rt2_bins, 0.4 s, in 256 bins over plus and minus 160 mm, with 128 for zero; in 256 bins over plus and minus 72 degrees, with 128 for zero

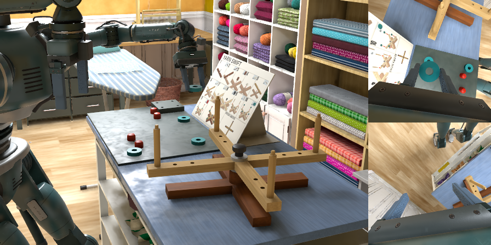R 353 -325 360, 0 0 -100, 0 100 0, 110. L 507 380 205, 26 -43 -86, -85 -52 0, 47. Base. Camera 744 -1241 634, -16 93 -33, 99 17 0

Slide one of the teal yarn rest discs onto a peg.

0 128 128 128 128 128 128 0 166 71 157 128 127 127 168 128 128 128
